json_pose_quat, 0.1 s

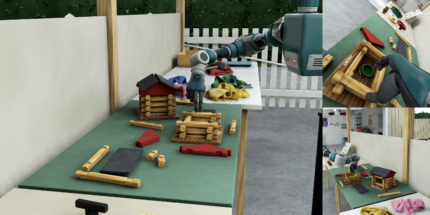R 415 -217 113, 0 1 -100, 26 96 1, 69, tips 15 5 124, 24 89 126, 7 89 126, -10 40 63, -21 38 57. Base. Camera 667 1506 524, -5 -97 -23, -100 5 -1
{"arm": {"position": [0.415, -0.217, 0.113], "rotation": [0.003, -0.132, -0.991, -0.005], "gripper": 0.069, "thumb": [0.015, 0.005, 0.124], "index": [0.024, 0.089, 0.126], "middle": [0.007, 0.089, 0.126], "ring": [-0.010, 0.040, 0.063], "little": [-0.021, 0.038, 0.057]}, "base": [0.000, 0.000, 0.000]}

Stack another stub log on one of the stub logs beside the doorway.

{"arm": {"position": [0.451, -0.162, 0.121], "rotation": [0.004, -0.141, -0.990, -0.005], "gripper": 0.071, "thumb": [0.015, 0.004, 0.124], "index": [0.023, 0.090, 0.126], "middle": [0.007, 0.090, 0.126], "ring": [-0.010, 0.040, 0.065], "little": [-0.020, 0.039, 0.058]}}
